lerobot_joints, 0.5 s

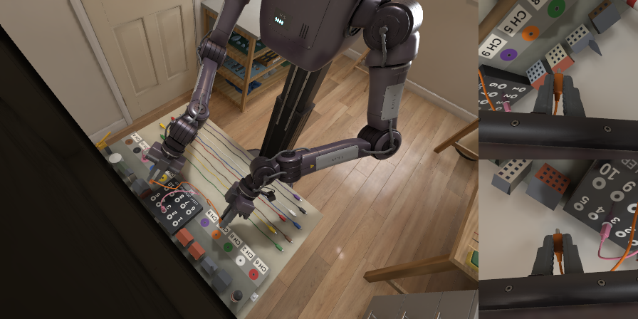R joints 26 7 -45 73 18 -60 -7, 639 -63 969, 63 -10 -77, -42 80 -44, 11. L joints 6 33 -32 98 -6 -49 4, 566 202 962, 67 -1 -74, 52 71 47, 11. Torso joints 924. Base. Camera 738 342 1661, -45 -32 -84, -70 71 10
{"right_j1.pos": 25.5, "right_j2.pos": 7.1, "right_j3.pos": -45.3, "right_j4.pos": 72.6, "right_j5.pos": 18.1, "right_j6.pos": -60.4, "right_j7.pos": -6.7, "right_grip.pos": 10, "left_j1.pos": 6.1, "left_j2.pos": 33.4, "left_j3.pos": -32.1, "left_j4.pos": 97.6, "left_j5.pos": -5.5, "left_j6.pos": -49.5, "left_j7.pos": 4.2, "left_grip.pos": 10, "t1.pos": 923.7, "forward.pos": 0.0, "left.pos": 0.0, "turn_left.pos": 0.0}

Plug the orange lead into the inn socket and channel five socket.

{"right_j1.pos": 20.2, "right_j2.pos": -2.8, "right_j3.pos": -18.2, "right_j4.pos": 63.8, "right_j5.pos": -2.7, "right_j6.pos": -44.0, "right_j7.pos": 3.4, "right_grip.pos": 0, "left_j1.pos": 8.4, "left_j2.pos": 23.7, "left_j3.pos": -14.4, "left_j4.pos": 78.2, "left_j5.pos": -35.2, "left_j6.pos": -31.1, "left_j7.pos": 21.9, "left_grip.pos": 0, "t1.pos": 924.2, "forward.pos": 0.1, "left.pos": 0.0, "turn_left.pos": 0.0}
